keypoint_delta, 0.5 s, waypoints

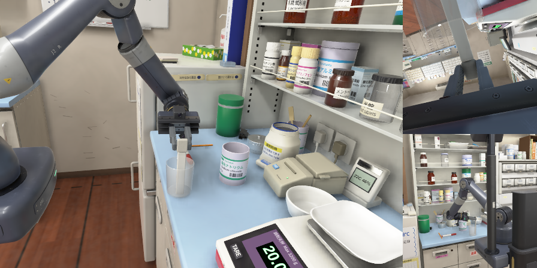R -31 274 595, 17 24 -96, 99 0 17, 25. Camera 425, 2 38 93, 100 -6 0

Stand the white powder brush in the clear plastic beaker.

R500501499486501498515501504
